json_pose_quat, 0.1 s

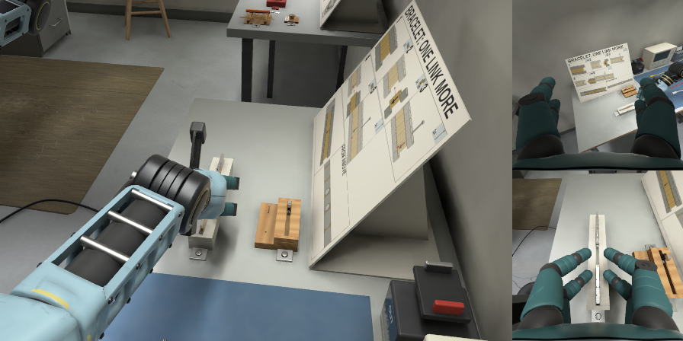R 465 21 62, 18 75 -63, 97 -23 0, 16, tips 19 -16 131, 19 16 131, -19 16 131, -19 -16 131. L 387 309 393, 84 -46 -30, -51 -85 -15, 112, tips 19 66 131, 19 -66 131, -19 -66 131, -19 66 131. Base. Camera 461 -543 527, 11 79 -60, 99 -11 3
{"right": {"position": [0.465, 0.021, 0.062], "rotation": [0.266, -0.708, -0.560, -0.337], "gripper": 0.016, "thumb": [0.019, -0.016, 0.131], "index": [0.019, 0.016, 0.131], "middle": [-0.019, 0.016, 0.131], "ring": [-0.019, -0.016, 0.131]}, "left": {"position": [0.387, 0.309, 0.393], "rotation": [0.101, 0.763, -0.257, 0.585], "gripper": 0.112, "thumb": [0.019, 0.066, 0.131], "index": [0.019, -0.066, 0.131], "middle": [-0.019, -0.066, 0.131], "ring": [-0.019, 0.066, 0.131]}, "base": [0.000, 0.000, 0.000]}

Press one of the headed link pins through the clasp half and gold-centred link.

{"right": {"position": [0.464, 0.018, 0.054], "gripper": 0.015}, "left": {"position": [0.386, 0.309, 0.393], "rotation": [0.101, 0.762, -0.258, 0.585]}}
